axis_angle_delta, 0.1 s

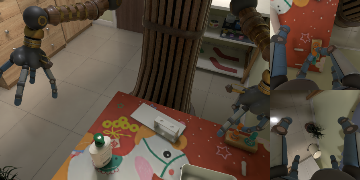R 707 -299 200, 50 -5 -87, 54 -76 35, 195, tips 0 -110 179, 110 0 179, 0 109 179, -110 0 179. L 376 495 110, 13 -9 -99, -56 -83 0, 13, tips 0 15 178, 116 0 177, 0 -17 178, -116 0 177. Base. Camera 1004 375 762, -63 -36 -69, -50 87 0

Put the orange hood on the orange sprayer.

right position: 0.0 0.0 0.0; index: 0.1 0.0 0.1; middle: 0.0 0.0 0.0; ring: -0.1 0.0 0.1
left position: 0.1 -0.1 -0.7; rotation: 0.05 -0.98 0.21 0.1; gripper: 0.1; thumb: 0.0 -1.2 -0.7; index: 0.0 0.0 0.0; middle: 0.0 1.6 -0.8; ring: 0.0 0.0 0.0
base: 0.0 0.0 0.0
